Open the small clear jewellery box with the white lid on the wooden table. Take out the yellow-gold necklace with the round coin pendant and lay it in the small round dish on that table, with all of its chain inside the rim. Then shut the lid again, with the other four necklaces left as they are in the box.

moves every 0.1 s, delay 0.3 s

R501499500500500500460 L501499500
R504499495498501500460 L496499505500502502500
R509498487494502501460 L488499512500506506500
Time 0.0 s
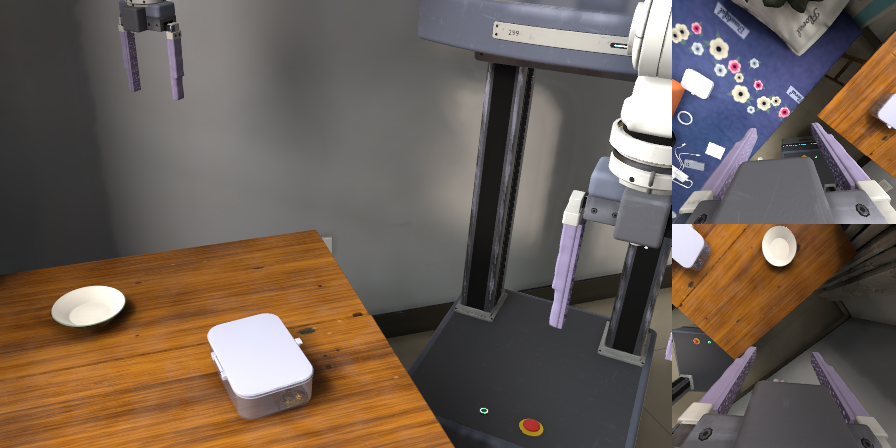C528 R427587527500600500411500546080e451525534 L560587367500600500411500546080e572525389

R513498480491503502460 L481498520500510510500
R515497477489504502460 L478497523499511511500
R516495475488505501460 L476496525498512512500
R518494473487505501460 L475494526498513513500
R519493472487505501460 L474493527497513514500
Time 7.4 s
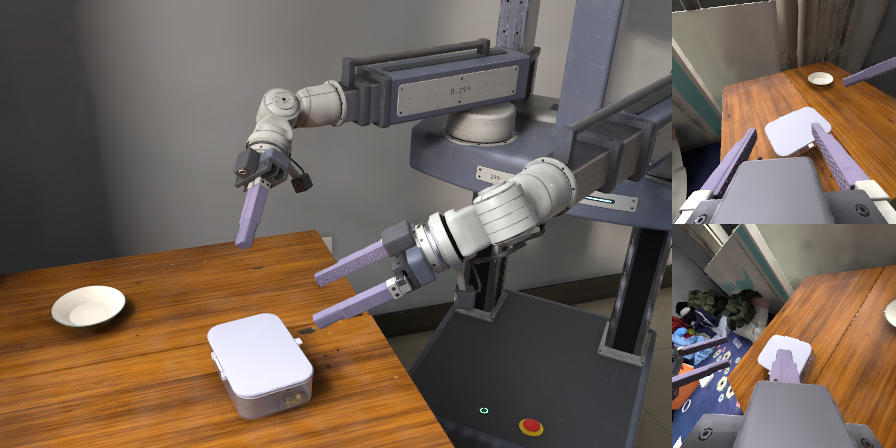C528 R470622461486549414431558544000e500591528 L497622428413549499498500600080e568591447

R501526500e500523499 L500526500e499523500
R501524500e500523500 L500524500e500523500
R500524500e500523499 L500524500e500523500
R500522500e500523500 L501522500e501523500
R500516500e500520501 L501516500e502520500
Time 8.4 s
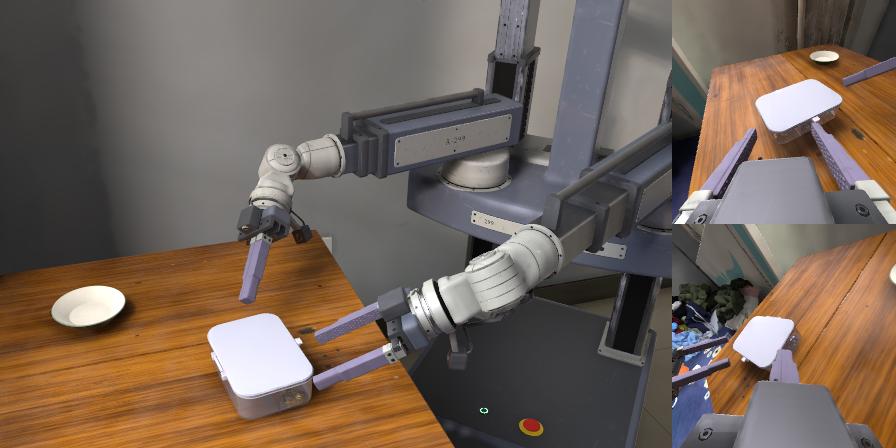C528 R470644461486549414431558544000e500614528 L496645428413549499498500600080e568614447

R500506500503500499500 L500507503500500496500
R499511501506499499500 L500514505500499492500
R499514501508499499500 L499518505500499490500
R499514501508500499500 L498518503500499490500
R500513499507500499500 L494515501500500491500
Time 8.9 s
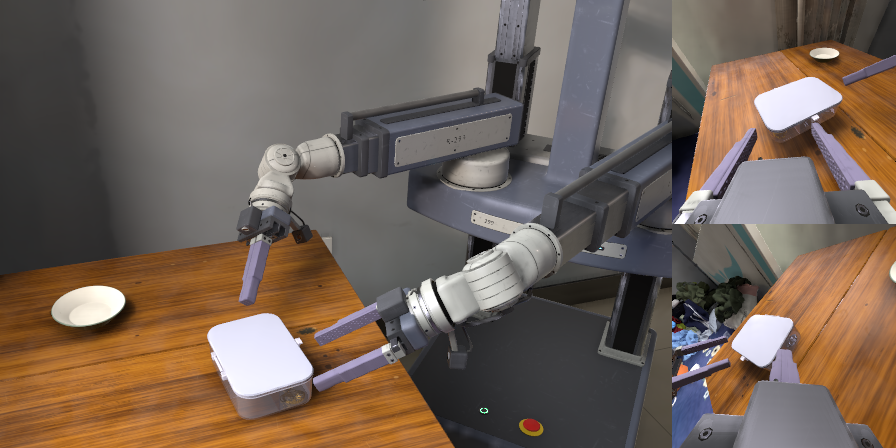C528 R469646461487551415431557545000e500613527 L496646429415552499498500600080e568613448

R501511498506500499500 L491510499500500494500
R502508496505500499500 L490505498500500497500
R503506495504500499500 L490502498
R504503492 L492500502
R505500491 L494499506500500500500
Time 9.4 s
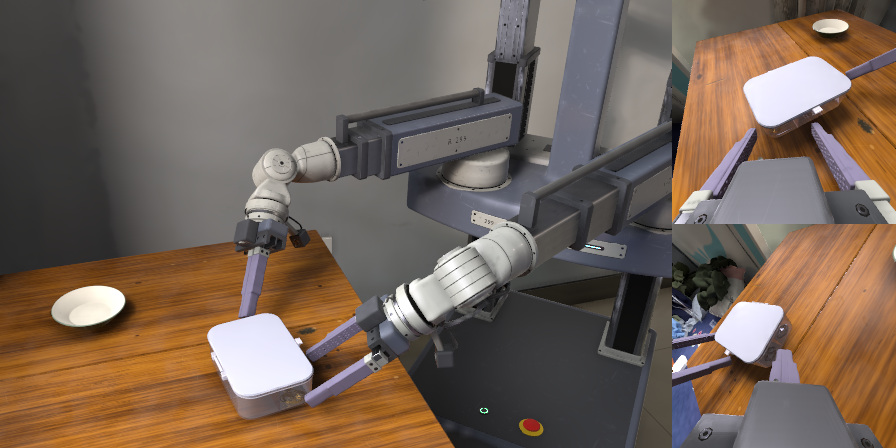C528 R469652460488562422432552552000e498613523 L493654430423564498497500600080e560613449

R505498491 L495499509
R504497492499500500500 L496499509
R504497493 L496499509
R505498493499499500500
R505498494
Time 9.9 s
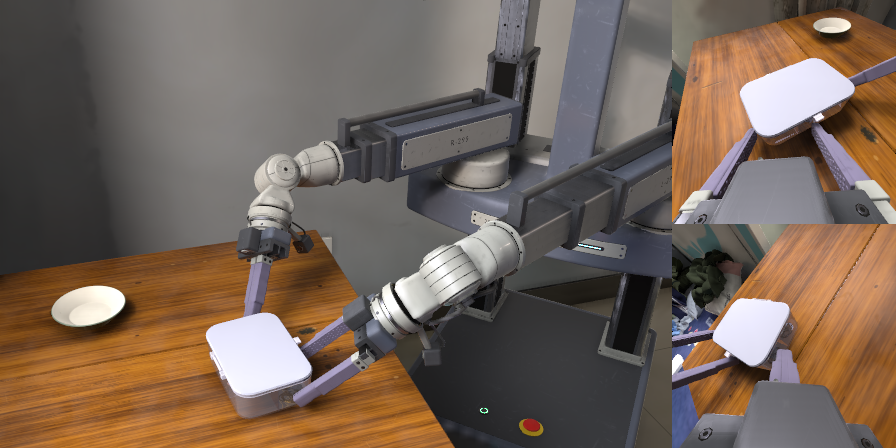C528 R471654457488564424432551553000e499614519 L490654431424565497496501600080e556614449

hold
hold
R505497493 L496497510505503501500
R506497491 L495496511508503502500
L495495511510503502500
L495494511510503502500
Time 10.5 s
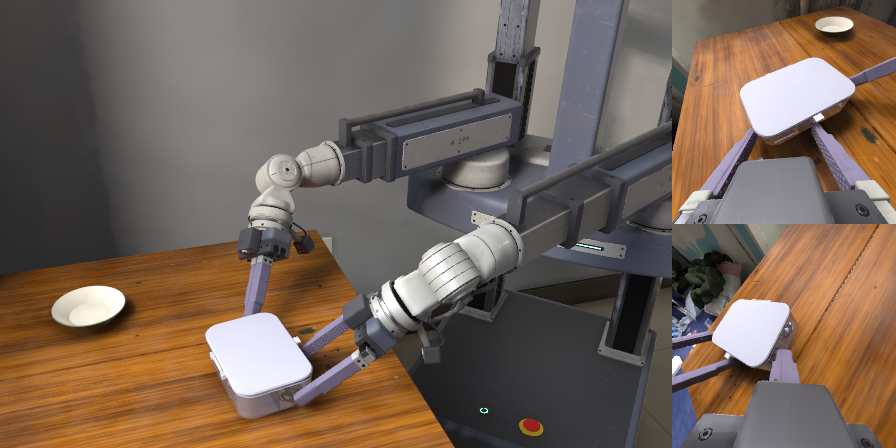C528 R471654457487564424432550554000e499614519 L490654431424565495495501600080e556614451

L495494511510503502500
L494494511510503502500
L495493511511504502500
L495493510510505502500
L496494510510506501500
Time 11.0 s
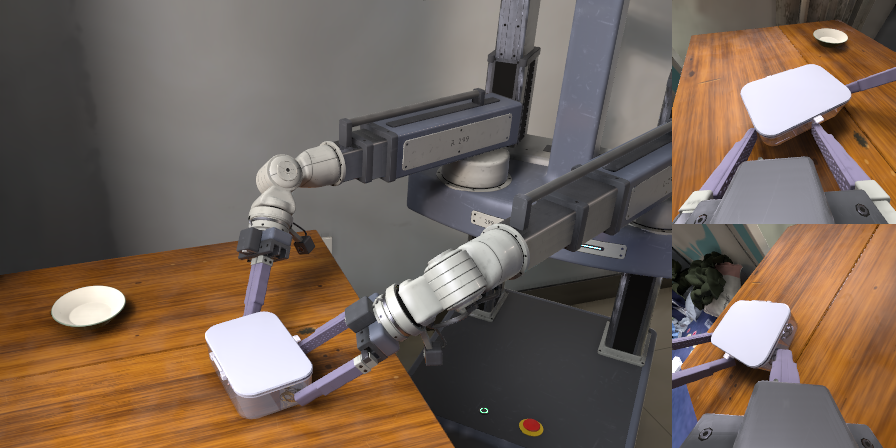C528 R470653457487563424433551554000e499614519 L490653431422563503495489599080e557614447

L496494511509507501500
hold
L496496512504505501500
hold
hold
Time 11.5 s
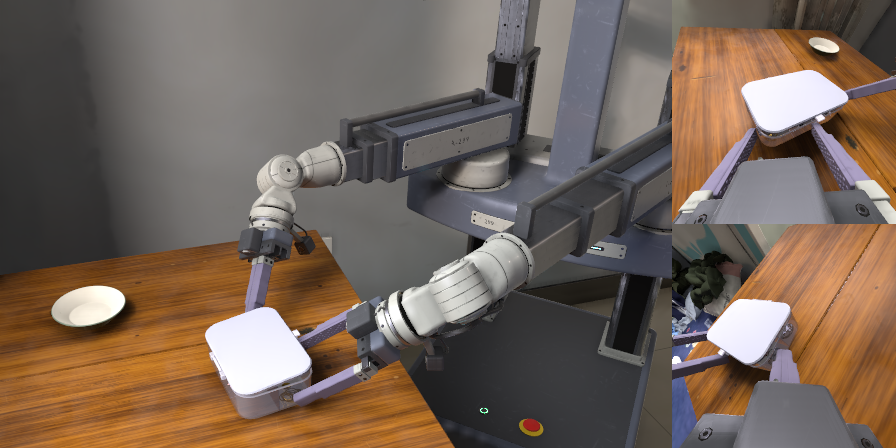C528 R471654457487564424432550554000e500614519 L490652431421560513498478597080e557614441

R504499495 L498497508
R502500498500498498500 L500497504504505501500
R500499501 L500496500504504501500
R498498504 L500495497503501501500
R497496507499499500500 L500493497500497503500
R496493509497500501500 L500490498497493505500
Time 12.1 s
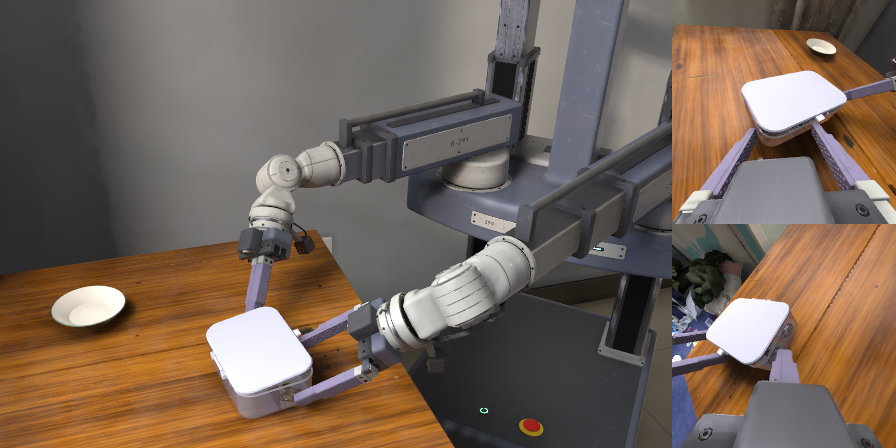C528 R471654457488564424432551553000e499614519 L491651431421560516500475597080e557614440

R496490511495500501500 L500488500495491507500
R496487511493500501500 L499484500493490509500
R497487509493500501500 L496480498492490511500
R497489507494500501500 L493477496491491512500
R498493504 L490475494491491512500
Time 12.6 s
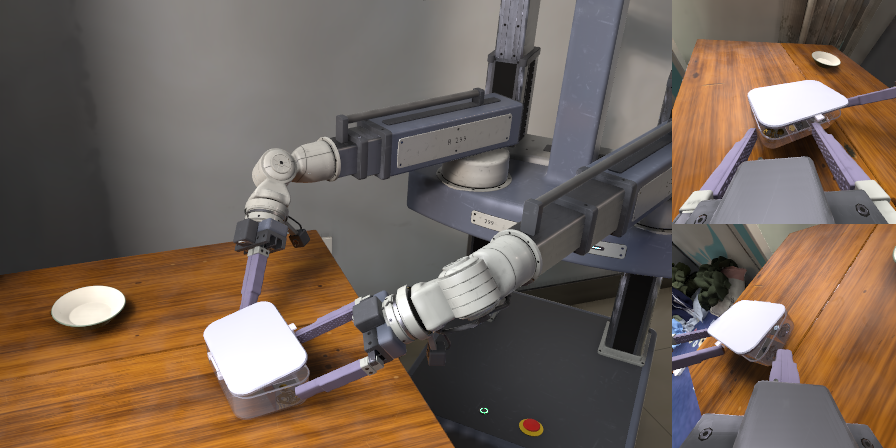C528 R469651461488560421432553550000e498613523 L490647430416554505492478597080e560613443

L488475493491491511500
L486476491492491510500
L484478489492491509500
L482482488493492507500
L481485489494494506500
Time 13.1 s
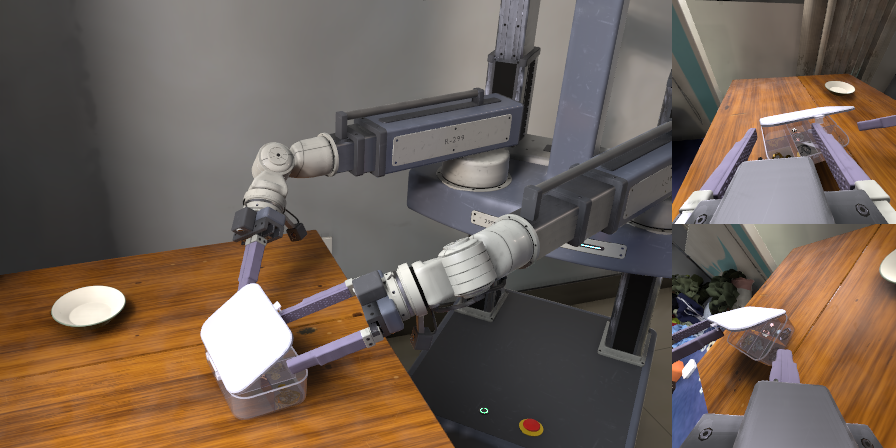C528 R468647464488554417431556546000e497613528 L485636427408535483479492597080e562613454

L481489488495496504500
L481492489497498503500
L482495490498499502500
L485496491
L488498493
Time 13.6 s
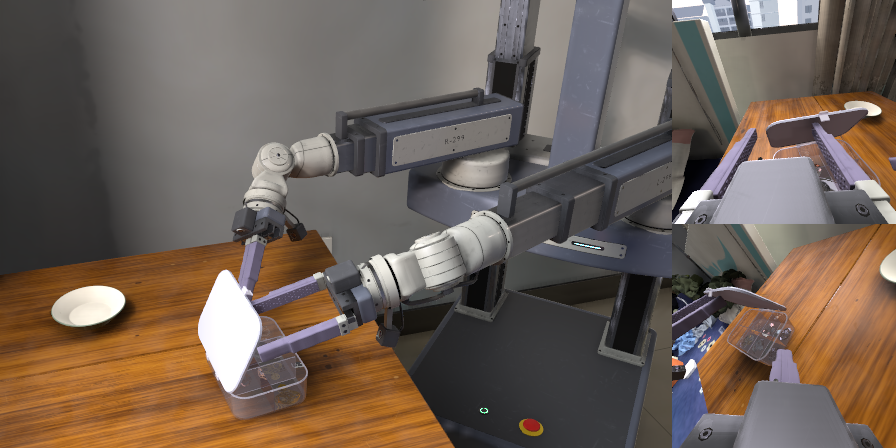C528 R468647464488554417431556546000e497613528 L476628421408524470469500595080e554613456

L491499496
L500499500
L510500505
L523501510501500499500
L529503513
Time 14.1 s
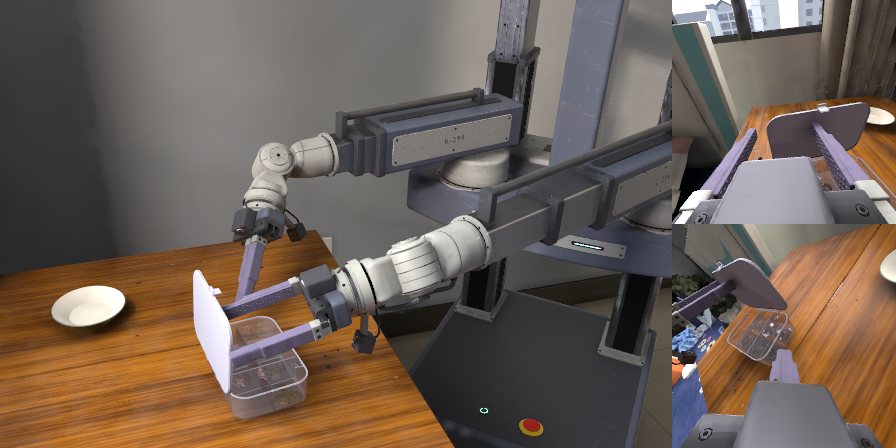C528 R468648464488554417431556546000e497613528 L469628418408522469468500595080e547613452

L521502510
hold
L500500500500500500500
hold
L501499500
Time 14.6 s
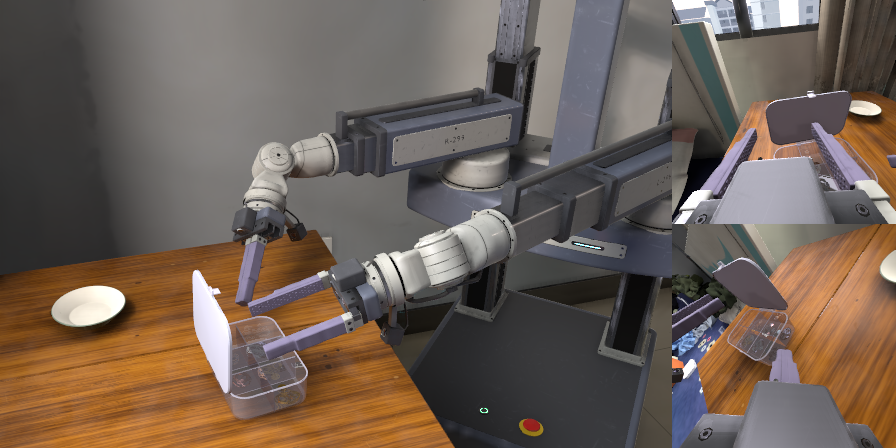C528 R468647464488554417431556546000e497613528 L479628422408524469468500595080e555613457

R501495500e501497500 L501495500e500497500
R501489500e501490500 L501489500e500490500
R500481500e500483500 L500481500e500483500
R500475500e500479501 L500475500e500479500
R500470500e501477502 L500470500e501477500
R501469500e501477502 L501469500e501477500
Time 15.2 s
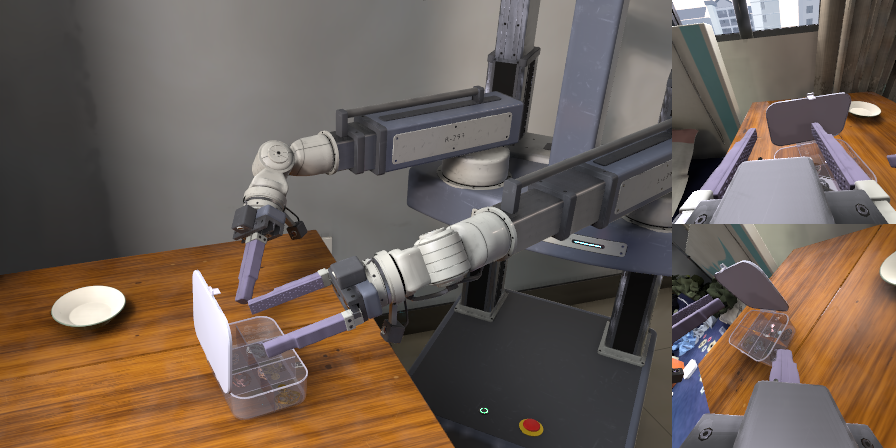C528 R468646464488554417431556546000e497612528 L478627422408524469468500595080e556612457

R501472500e501477501 L501473500e501477500
R500473500e501477500 L501474500e500477500
R500474500e500477500 L500474500e500477500
R500473500e500477500 L500474500e500477500
R501474500e501477500 L500474500e500477500
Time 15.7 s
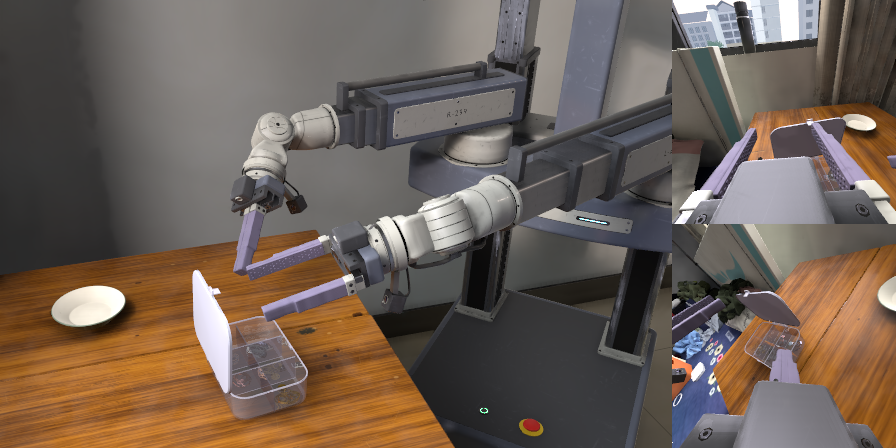C528 R468633464488552416431556545000e497600529 L479614422408522469468500595080e556600457

R501474499e501477500 L501474500e500477500
R501475499e501477499 L501475500e500477500
R500479500e500477498 L501480500e499477500
R500486500e500485499 L500487500e499485500
hold
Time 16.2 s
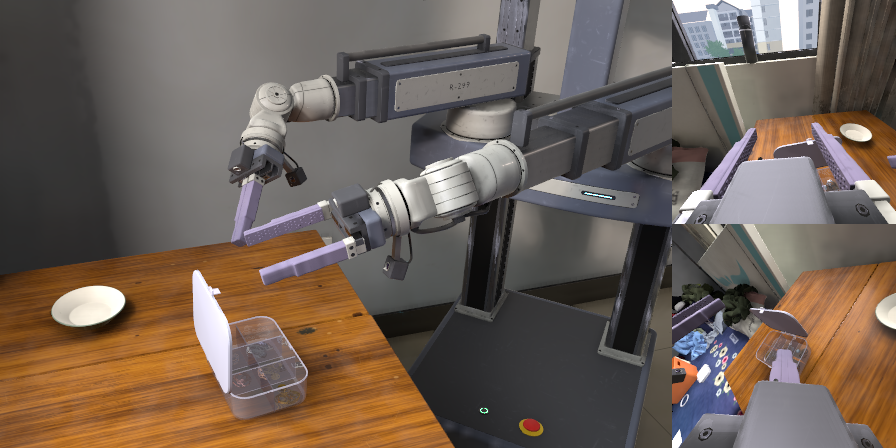C528 R468620464488553416431556545000e497587529 L478601422408522469468500595080e556587457

hold
hold
R501499500
hold
R501501499501499501519 L505502495500500499500
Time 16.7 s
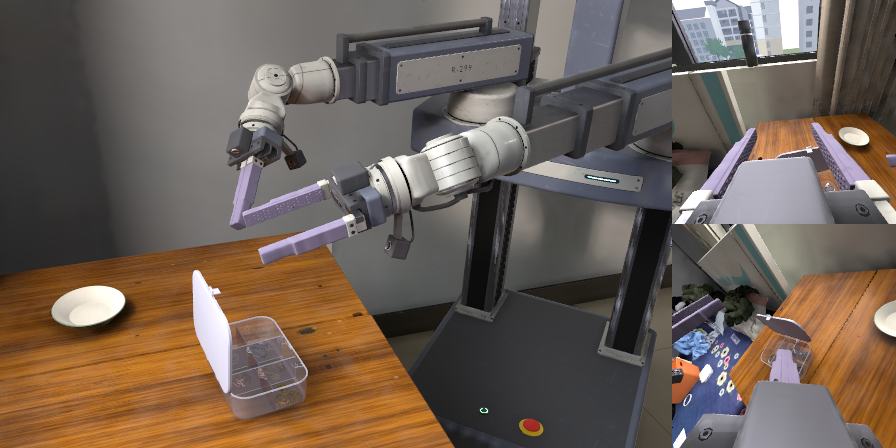C528 R468615464488554417431556546000e497581528 L478596422408524469468500595080e555581457

R503507494505495502500 L515511482502501495500
R505513490508492504500 L524518471503501491500
R506516487511489505500 L528522465503501490500
R507518486512488506500 L528522466503501489500
R508518485512487506500 L527521468503501490500
R508517485512486506500 L525519471503500490500
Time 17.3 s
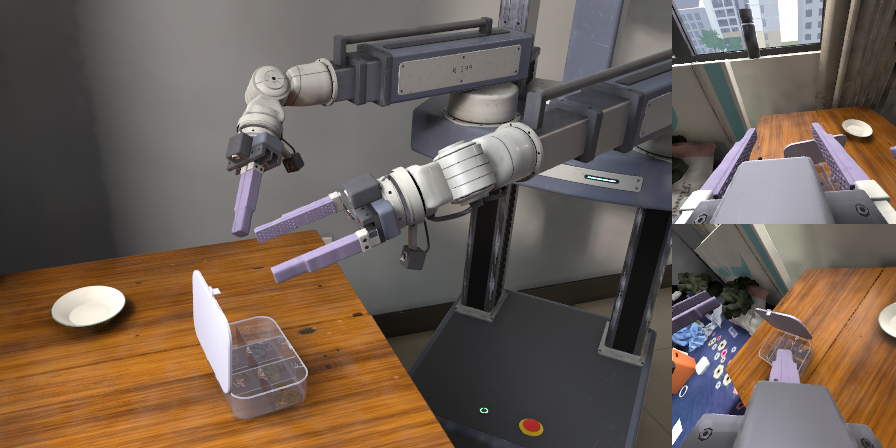C528 R469618461491559420427551545000e496581525 L484600416409530471469500595080e559581451

R507517485512486506500 L521516474502500492500
R507516485512486506500 L516512481502500494500
R508515486512485506500 L509506489
R508514486511485506500 L503501497500500499500
R508513485511485506500
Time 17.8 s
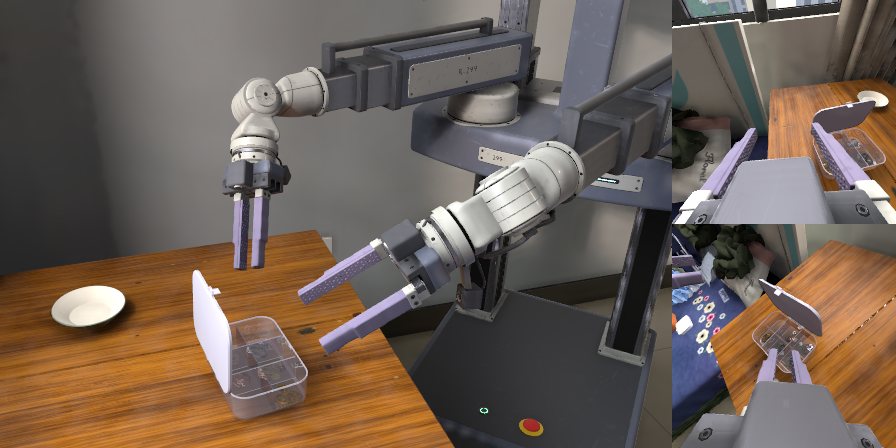C528 R472627454501574433412533535019e492581511 L497610400416547474470500595080e566581436

R507512485511485506500
R507512486511485506500 L500499501
R507510486511485506500
R508509486510485506500
R507508485510484506500
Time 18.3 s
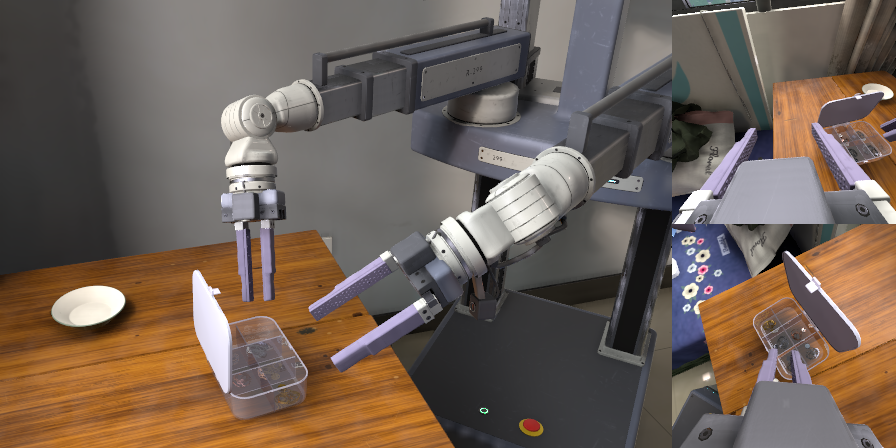C528 R476635446508586450403517514019e490581494 L499612398417550474470500596080e567581433

R507507486510484506500
R507507485510484506500
R508505486510485506500
R507504487510486505500
R507503488509486505500
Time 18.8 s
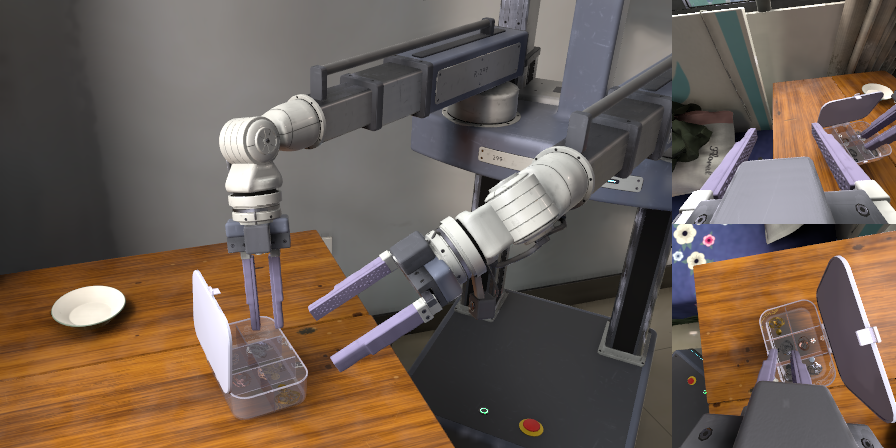C528 R480640439509595470401506488019e491581476 L499612398417550474470500596080e567581433

R506502488508487504500
R505501490507489504500
R504500492506491503500
hold
hold
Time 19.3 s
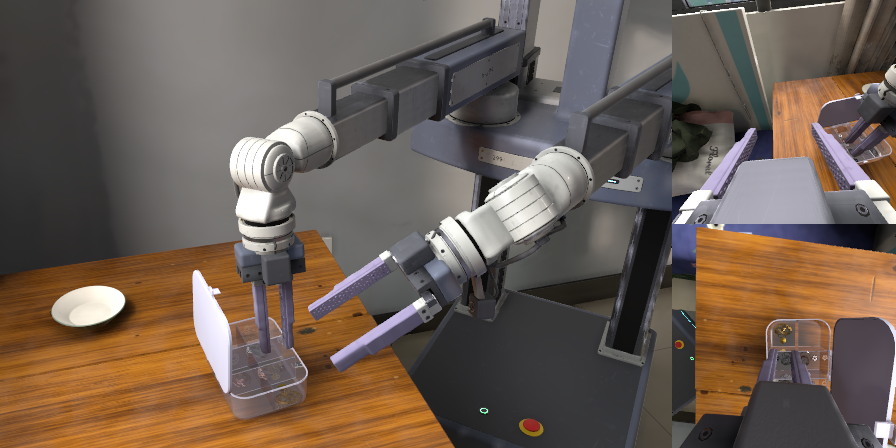C528 R484643432505599488407500463019e495581460 L499612398417550474470500596080e567581433

hold
hold
hold
hold
hold
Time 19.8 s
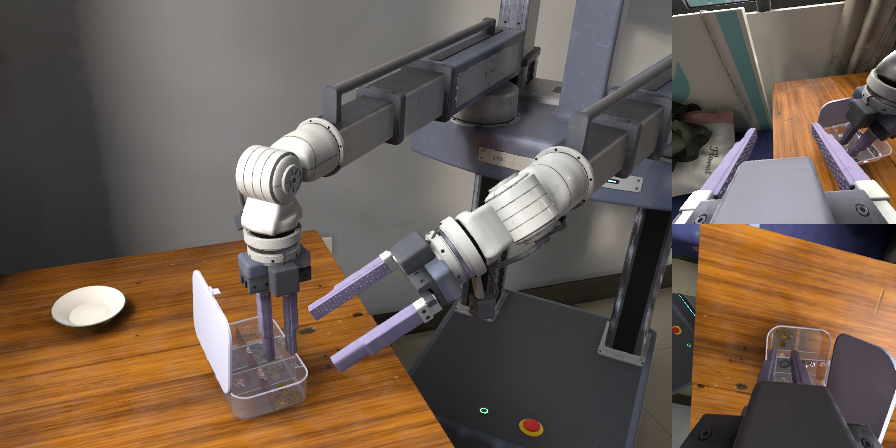C528 R485643430503600494410500456019e496581455 L499612398417550474470500596080e567581433

R500500500 L500501500
R500506500e500507500 L500507500e500507499
R500515501e500516501 L501515500e500516500
R501522501e501522500 L501522500e500522500
R501526500e501523500 L500526500e499523499
R500525500e500523499 L500525501e499523499
R500521500e500522500 L500520501e501522500
R500514500e500515501 L501512501e501515500
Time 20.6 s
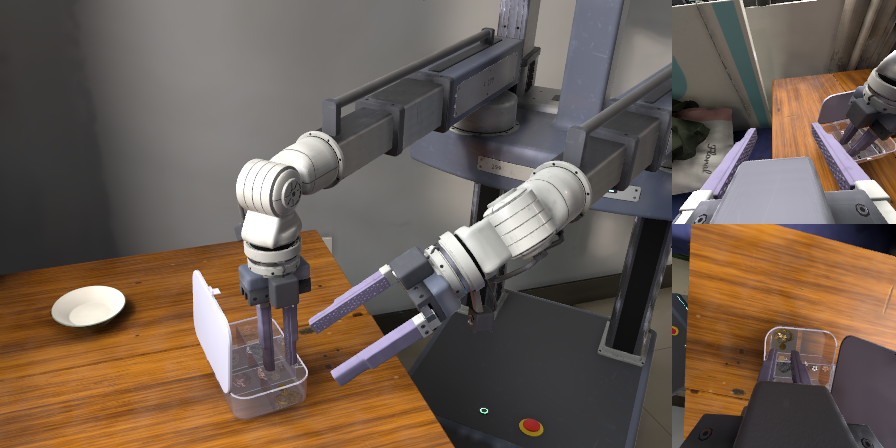C528 R484649430503600494410500456019e496586455 L499618398417550474470500596080e567586433

hold
L500499500
R500500500
hold
hold
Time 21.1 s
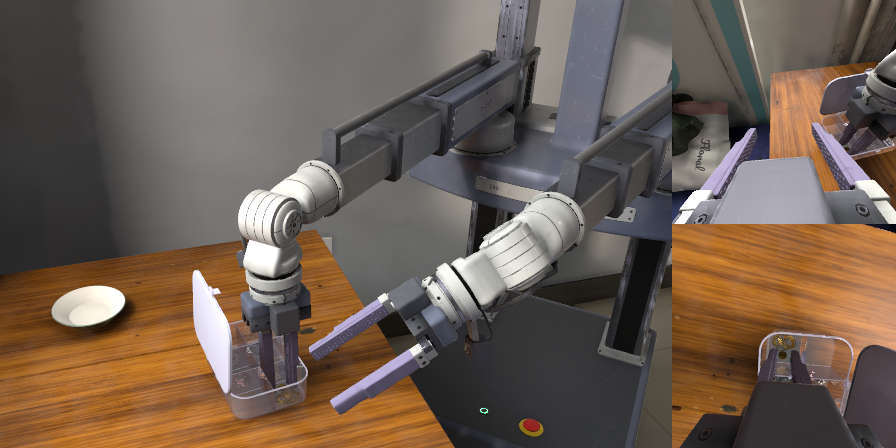C528 R484658430503600494410500456019e496595455 L499626398417550474470500596080e567595433

hold
R501499500500500500496
hold
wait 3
R500499501500500500496
hold
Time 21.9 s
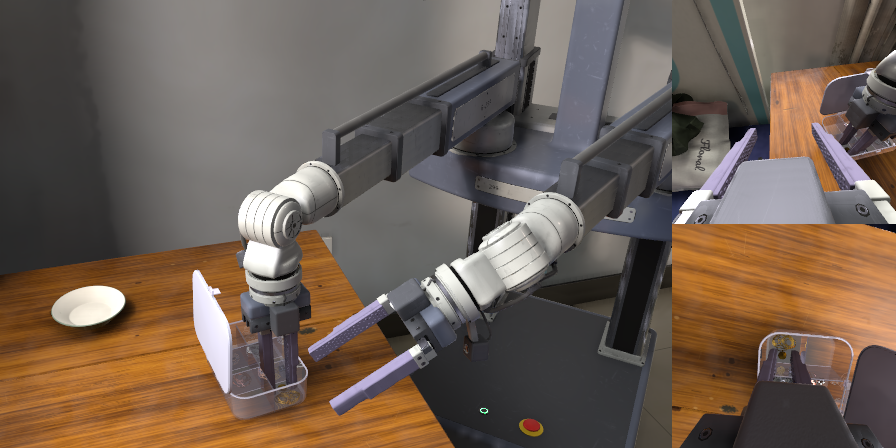C528 R484658430503600494410500456019e496595454 L499627398417550474470500596080e567595433

R500499500500500500497
hold
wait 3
R502498497495500498500
R503496495489500495500
R503493495485500493500
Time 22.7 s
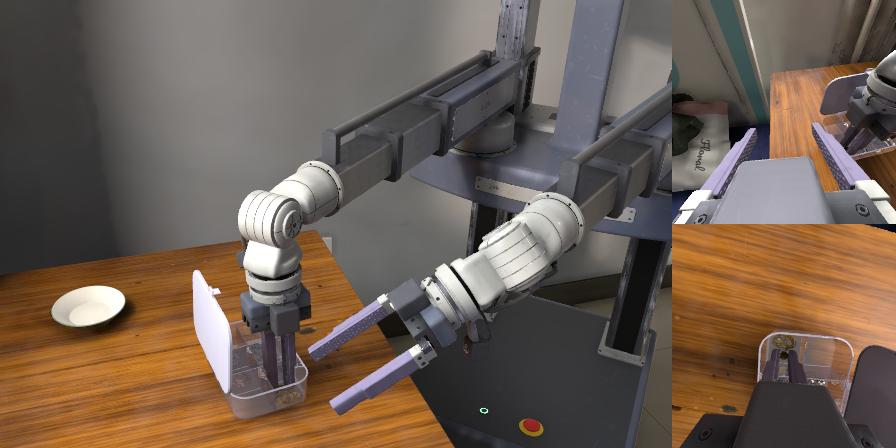C528 R485658430503600494410500456011e496595455 L499627398417550474470500596080e567595433

R502490495484500493500
R502487496484500493500
R501485498483500492500
R500482501483500492500
R499479504483500492500
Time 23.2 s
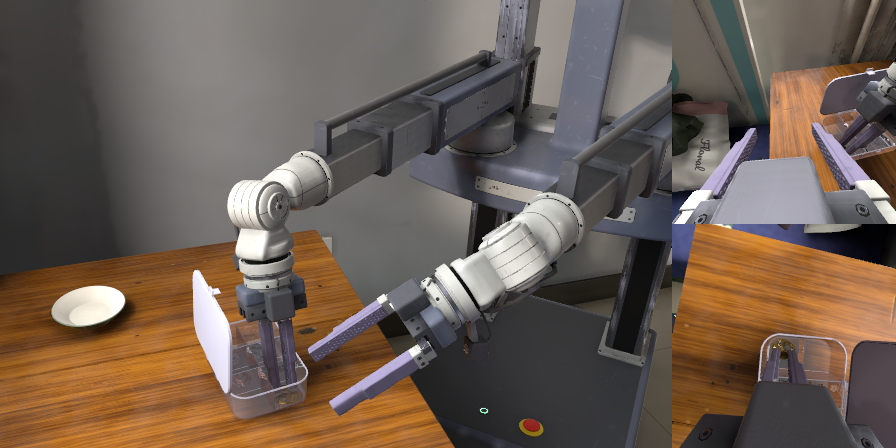C528 R486655427513595473410500456011e493595463 L499627398417550474470500596080e567595433

R499477502483500492500
R500475499483500492500
R501473498483500493500
R501472500484500493500
R501473500485500493500
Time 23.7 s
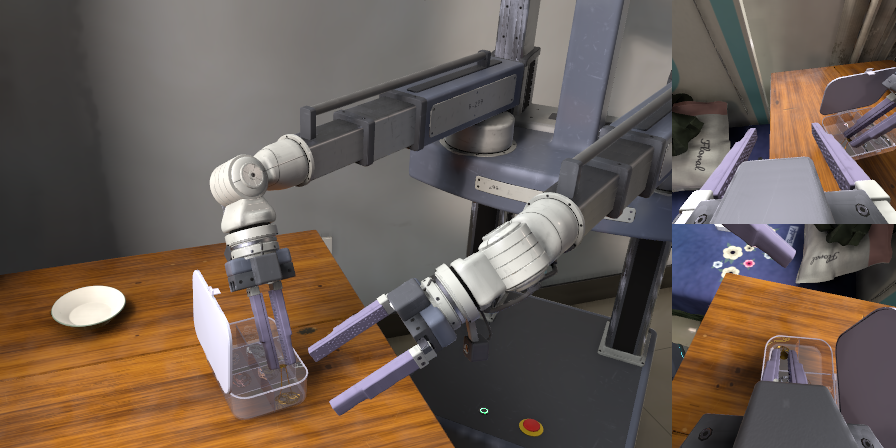C528 R485646427527580446410500456011e487595478 L499627398417550474470500596080e567595433

R501475500487500494500
R501483500492500496500
hold
hold
hold
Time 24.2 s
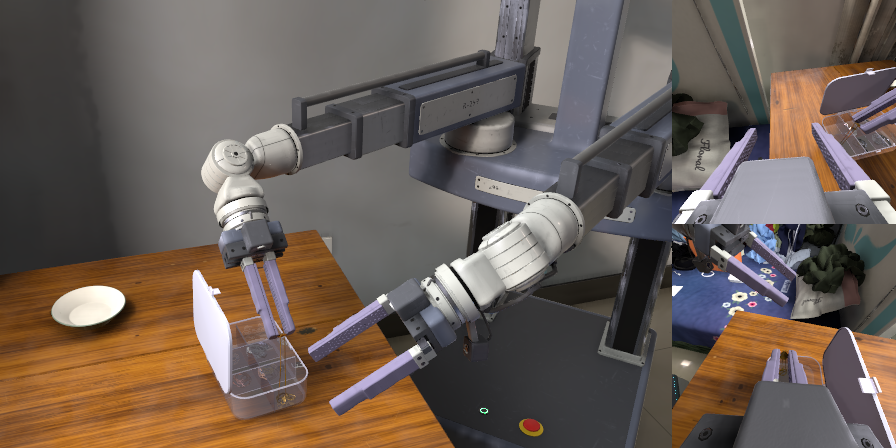C528 R486633427535560428410500456011e483595489 L499627398417550474470500596080e567595433

hold
hold
hold
R501499500
hold
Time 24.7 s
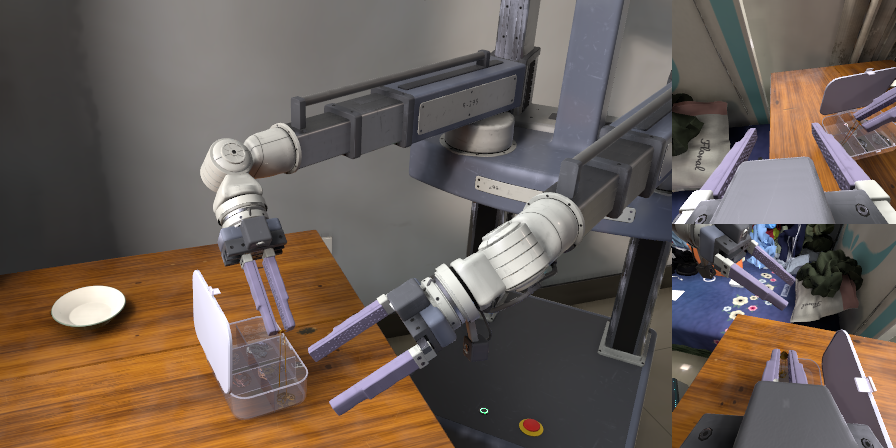C528 R486632427536559427410500456011e482595489 L499627398417550474470500596080e567595433

hold
hold
R500497500 L501496500
R500492500e500492500 L501491500e500492500
R501485500e500486500 L501485501e500486500
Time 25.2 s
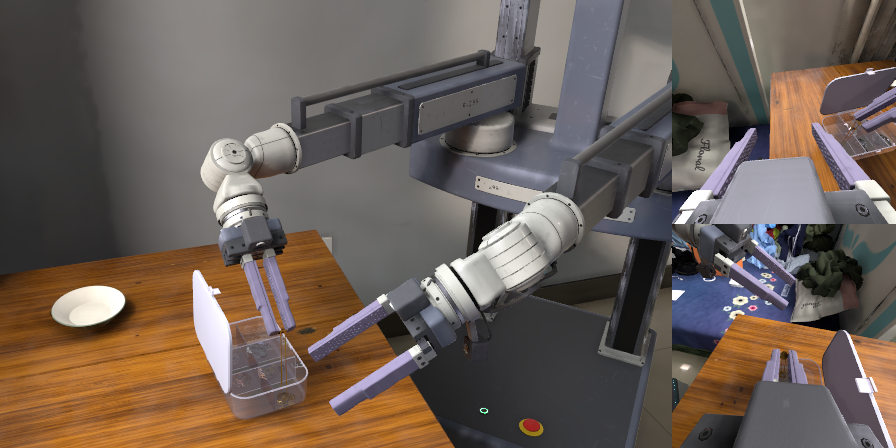C528 R486632427536559427410500456011e482595489 L499627398417550474470500596080e567595433

R501479500e500481500 L500479501e500481500
R501474500e500478501 L500474500e501478500
R500470500e499477502 L500470500e502477500
R500470501e499477502 L501471500e502477501
R500471501e499477502 L501472500e501477500
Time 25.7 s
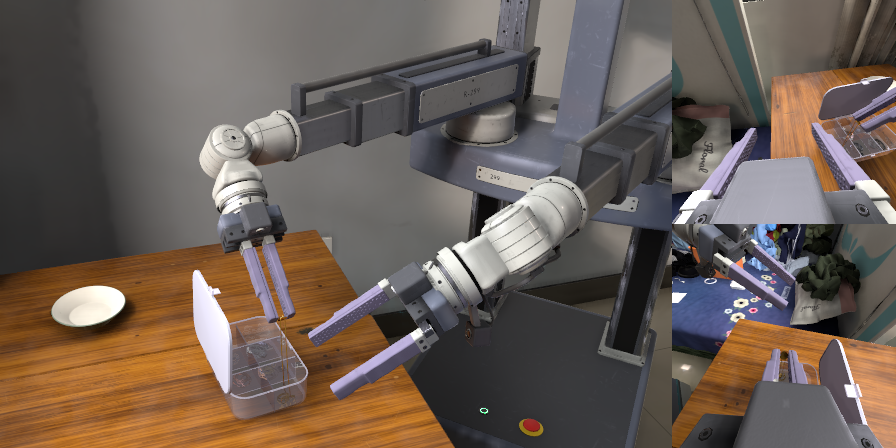C528 R486626427536559427410500456011e482590489 L499620398417550474470500596080e567590433

R501473500e500477500 L501473500e501477500
R501473500e500477500 L500473500e501477500
R501473500e500477500 L500473500e500477500
R500473500e500477500 L500473500e500477500
R500474500e500477500 L501474501e500477500
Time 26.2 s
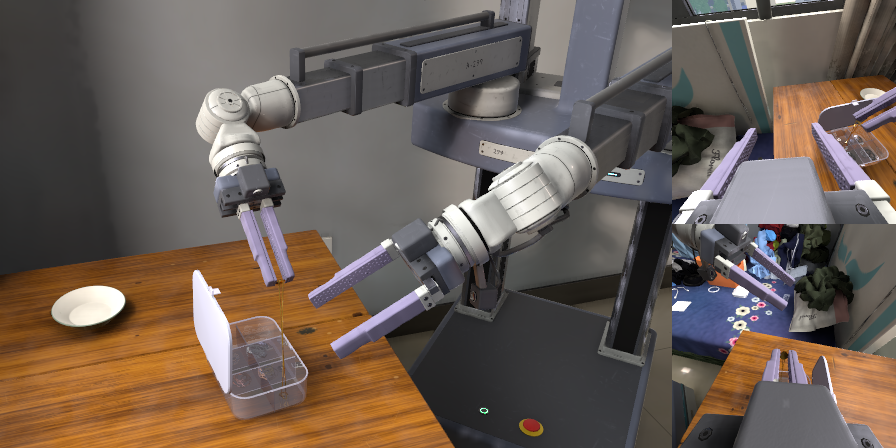C528 R486612427536557426410500456011e482578490 L499607398416548474470500596080e567578433

R501474500e500477500 L501474501e500477500
R501473500e500477500 L500473500e500477500
R501473500e500477501 L500473500e500477500
R500473500e500477501 L500473500e500477500
R500476500e500477500 L501476500e500477500
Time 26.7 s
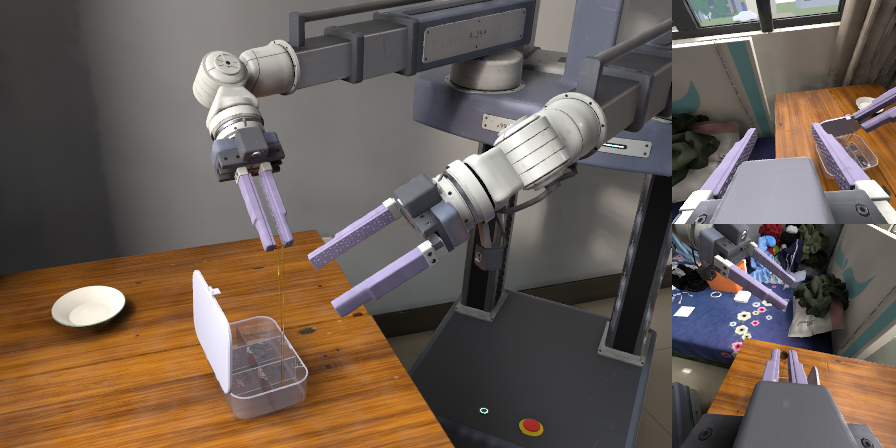C528 R486600427536558426410500456011e482565490 L499594398416548474470500596080e567565434

R501481500e501478498 L501481500e498478499
R501488500e501486499 L501488500e499486499
hold
R500499501
hold
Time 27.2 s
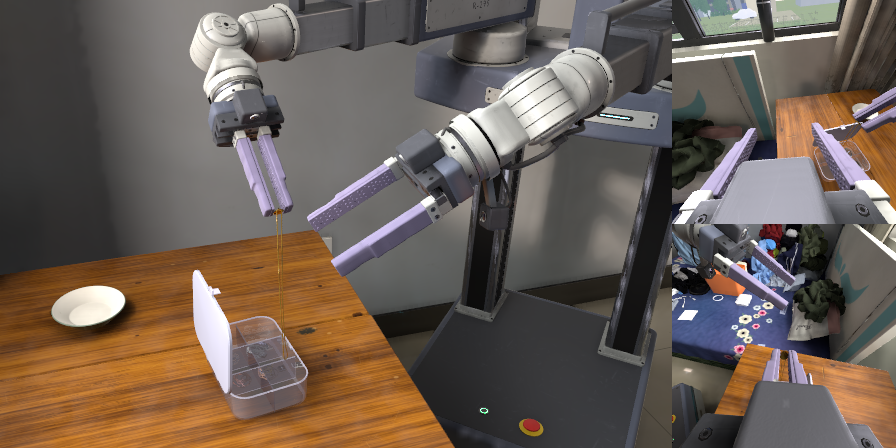C528 R486589427536559427410500456011e482553489 L499583398417550474470500595080e567553433

hold
hold
hold
hold
hold
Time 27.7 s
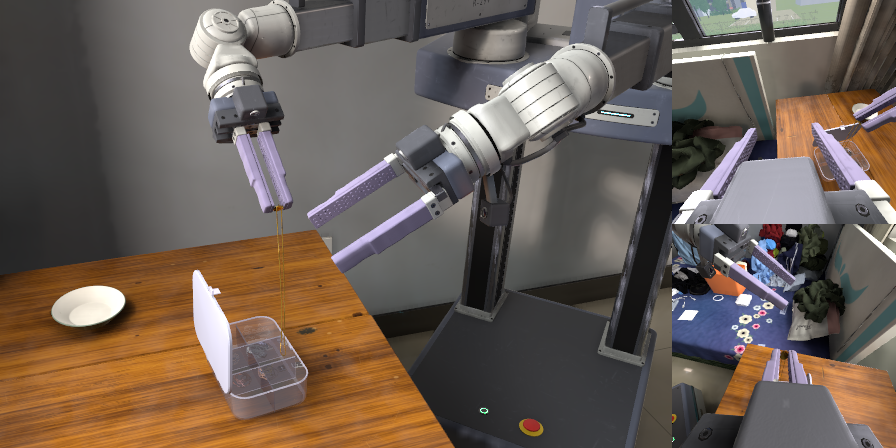C528 R486589427536559427410500456011e482552489 L499583398417550474470500596080e567552433

hold
hold
hold
hold
hold
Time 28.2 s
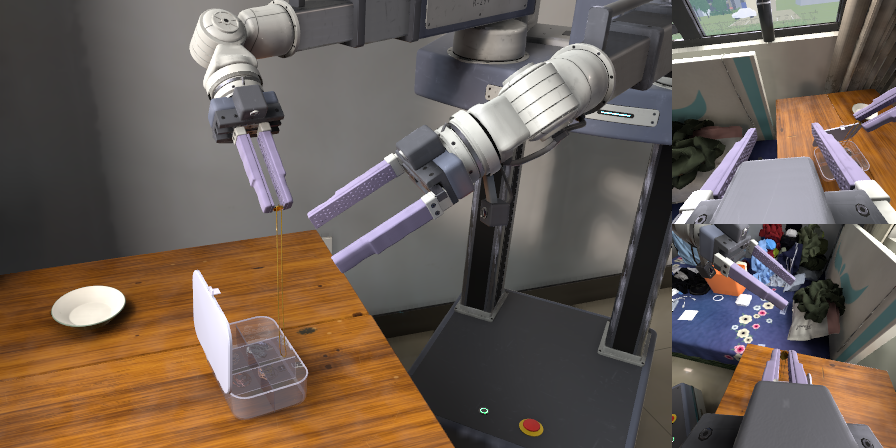C528 R486589427535559427410500456011e482552489 L499583398417550474470500596080e567552433

hold
R498499505500501500500
R494499510500502500500
R489499516500504500500
R485499520500505500500
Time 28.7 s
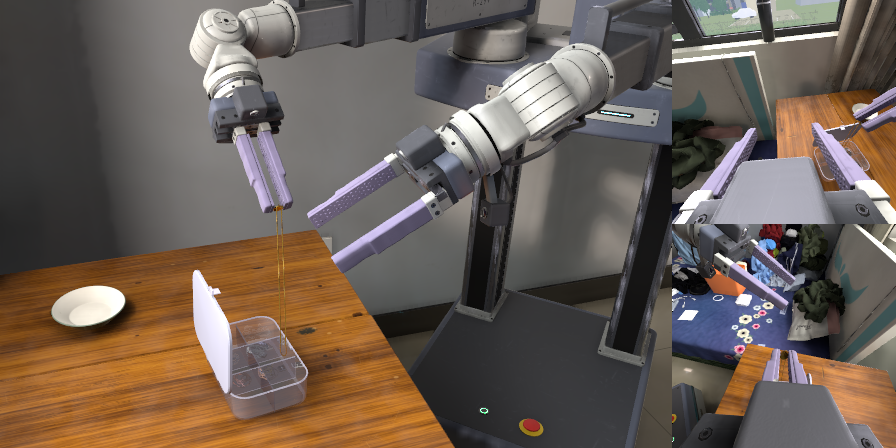C528 R486589427535559427410500456011e482552489 L499583398417550474470500596080e567552433

R480499526500507500500
R475499530500508500500
R469499534500510500500
R465499537500511501500
R460499538500512501500
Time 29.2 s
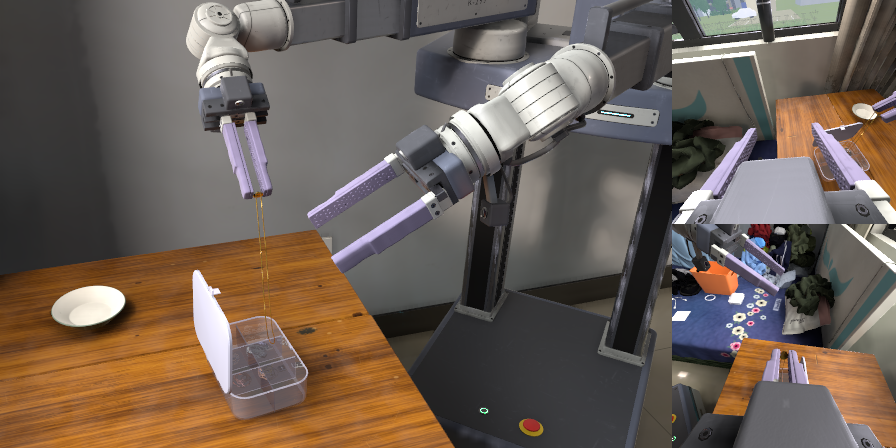C528 R478589437529559424406500465011e480552498 L499583398417550474470500596080e567552433

R458499536500512500500
R456499531501512500500
R454500528501512500500
R452500525501512500500
R450500522501512500500
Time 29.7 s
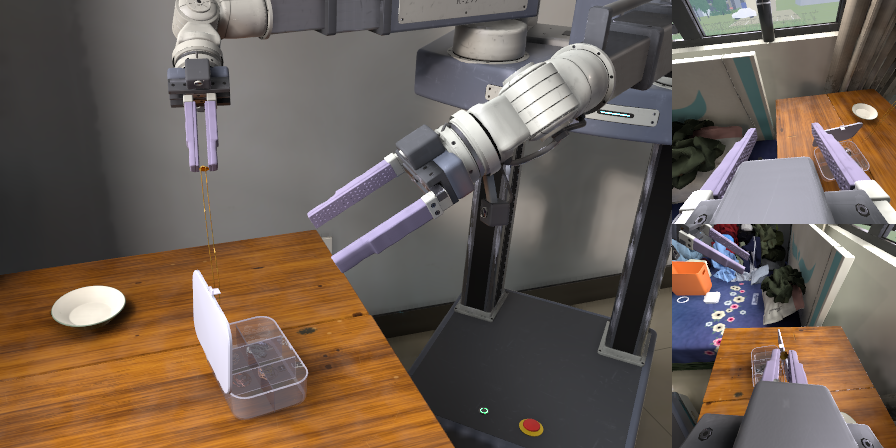C528 R457588456513559420401500484011e473552516 L499583398417550474470500596080e567552433

R448501517502512501500
R448502513502512501500
R452502509502511500500
R458502506502510500500
R464502504502508500500
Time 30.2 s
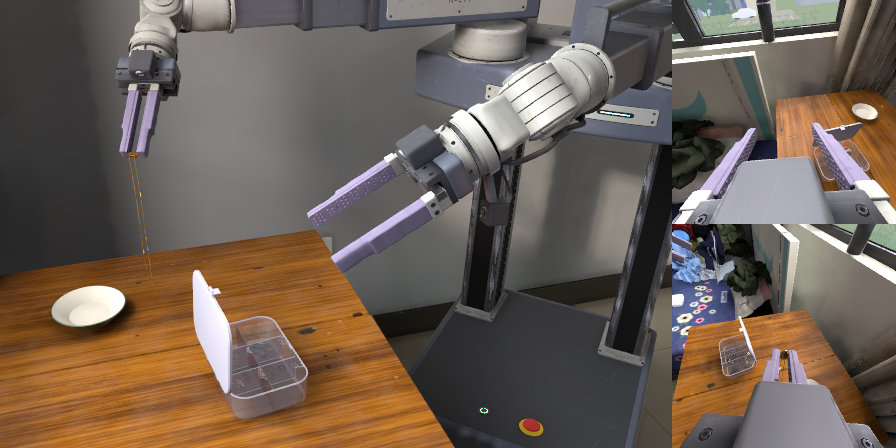C528 R431589467495560420400500506011e459552526 L499583398417550474470500596080e567552433

R470501502502506500500
R478500501501505500500
R485500500501504500500
R493499500
hold
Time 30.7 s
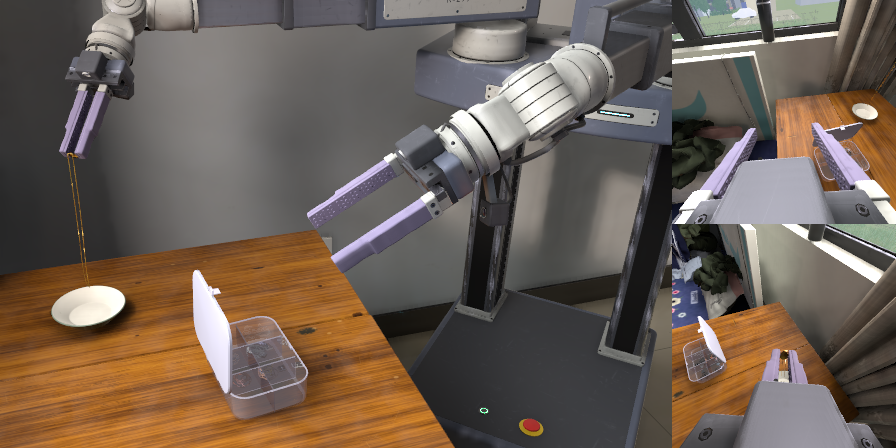C528 R410591469484562424402500520011e445552525 L499583398417550474470500596080e567552433

hold
hold
hold
hold
hold
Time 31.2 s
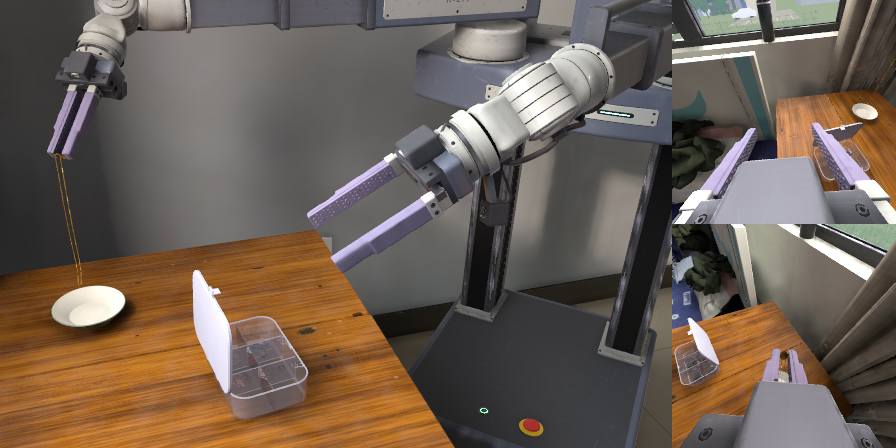C528 R408591469482563424403500523011e442552525 L499583398417550474470500596080e567552433

hold
hold
R501501500 L501501500
R501505500e500507500 L501506500e500507500
R501511500e500512500 L500512500e500512500
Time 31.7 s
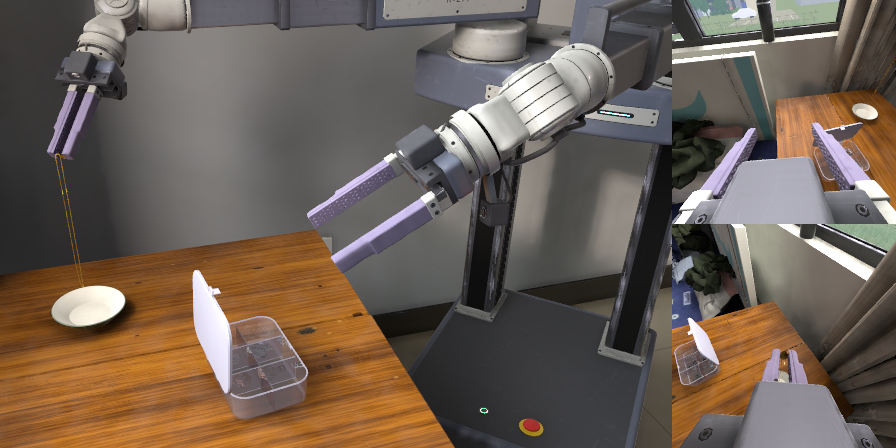C528 R408591469482563424403500523011e442552525 L499583398417550474470500596080e567552433

R501516500e500517500 L500516500e500517500
R500521500e500520499 L501521500e500520500
R500524500e499522498 L501524500e499522500
R501528500e499523497 L501529500e498523499
R501527500e500523498 L501527501e498523499
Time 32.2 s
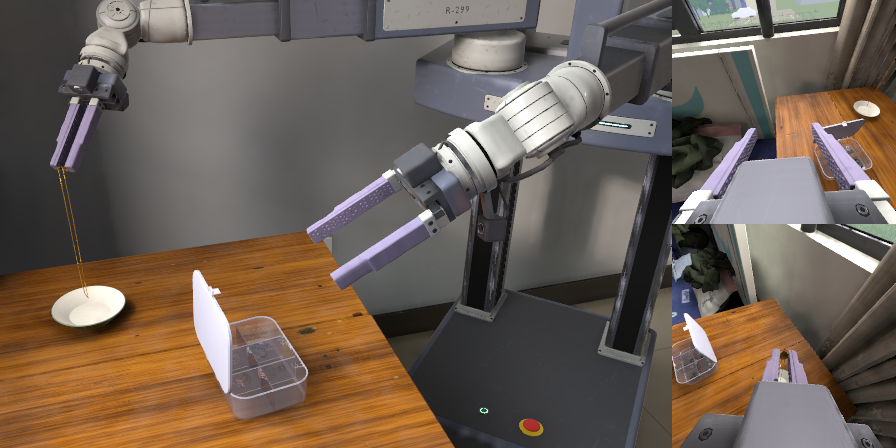C528 R408597469482563424403500523011e443556525 L499589398417550474470500596080e567556433

R501525500e500523499 L501526501e499523500
R501524500e500523500 L501524500e499523500
R501524500e500523500 L500524500e499523499
R500525500e500523499 L501525500e499523499
R500525500e500522499 L501525500e499522499
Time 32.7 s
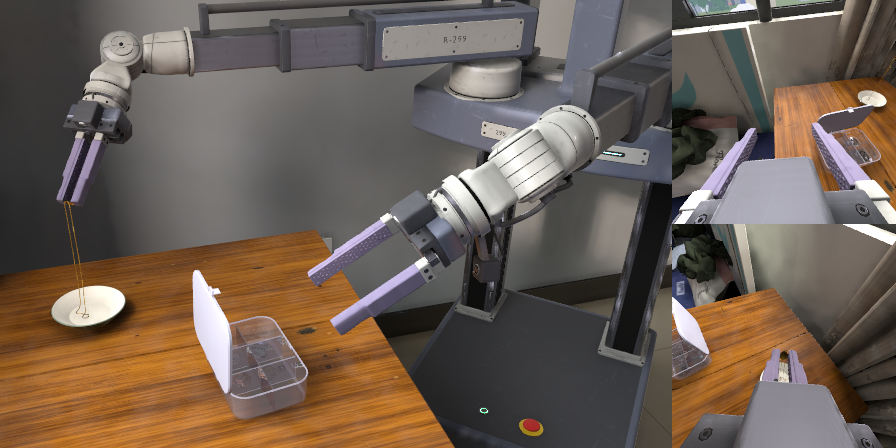C528 R408610469483564425403500523011e442569524 L499602398418551475470500596080e566569433

R501525500e500523499 L501525500e499523499
R501524500e500523500 L500525500e499523499
R501524500e500523500 L501524500e499523499
R501524500e500523500 L501524500e500523500
R501525500e500523499 L501525500e500523499
